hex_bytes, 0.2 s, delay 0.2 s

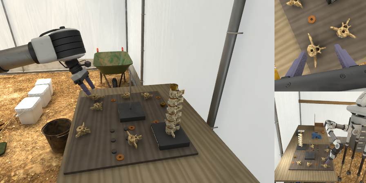R -256 415 849, 46 89 -2, -5 1 -100, 69. Base. Camera 502, 0 45 89, 100 0 0

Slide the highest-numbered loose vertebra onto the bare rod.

7EB7E980D8008008005F7800800800
